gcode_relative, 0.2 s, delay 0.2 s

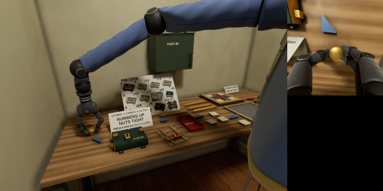R 881 130 38, 1 -1 -100, 51 86 0, 30, tips 0 -26 175, 15 27 178, -15 25 178. Base. Camera 160 427 484, 66 -68 -34, -73 -68 -5

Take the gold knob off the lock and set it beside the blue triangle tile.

G91 G1 X0.0 Y0.0 Z0.0 A0.0 B0.0 C0.0 S38.2
M100 (thumb) 0.0 -3.3 0.4
M100 (index) 0.0 2.9 0.3
M100 (middle) 0.0 3.3 0.3
